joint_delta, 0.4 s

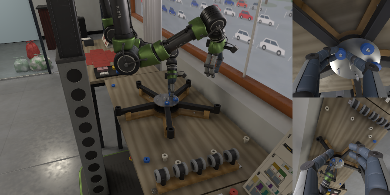R joints 20 -3 124 30 -93 138, 449 -299 361, 0 0 -100, -86 -51 0, 37, tips 0 -27 145, 12 27 147, -12 26 147. L joints -21 2 74 40 -77 82, 407 27 96, 1 2 -100, -33 -94 -3, 17, tips 0 18 144, 12 -14 145, -12 -17 145. Torso joints 797. Base. Camera -84 -1026 740, 26 83 -50, 95 -32 -3

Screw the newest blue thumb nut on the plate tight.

R500501499500500500501t500500500i500500500m500500500 L461596382341236063486t500474487i500518492m500520492 B500500500
